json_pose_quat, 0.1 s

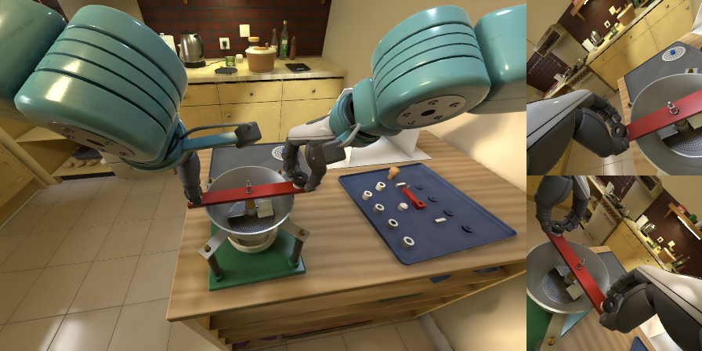R 437 -61 1060, -1 -1 -100, 88 48 -1, 31, tips 15 24 124, 24 70 126, 6 70 125. L 400 132 1062, 0 -1 -100, -88 -47 0, 31, tips 15 -24 124, 24 -70 125, 6 -69 125. Base. Camera 179 2 1299, 74 2 -67, 3 -100 0
{"right": {"position": [0.437, -0.061, 1.060], "rotation": [0.001, -0.512, -0.859, 0.004], "gripper": 0.031, "thumb": [0.015, 0.024, 0.124], "index": [0.024, 0.070, 0.126], "middle": [0.006, 0.070, 0.125]}, "left": {"position": [0.400, 0.132, 1.062], "rotation": [0.002, 0.856, -0.517, 0.003], "gripper": 0.031, "thumb": [0.015, -0.024, 0.124], "index": [0.024, -0.070, 0.125], "middle": [0.006, -0.069, 0.125]}, "base": [0.000, 0.000, 0.000]}

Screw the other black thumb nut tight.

{"right": {"position": [0.438, -0.061, 1.060], "rotation": [0.002, -0.318, -0.948, 0.001], "gripper": 0.030, "index": [0.024, 0.069, 0.126], "middle": [0.007, 0.070, 0.125]}, "left": {"position": [0.400, 0.131, 1.061], "rotation": [0.000, 0.948, -0.319, -0.002], "thumb": [0.015, -0.023, 0.124], "middle": [0.006, -0.070, 0.125]}}
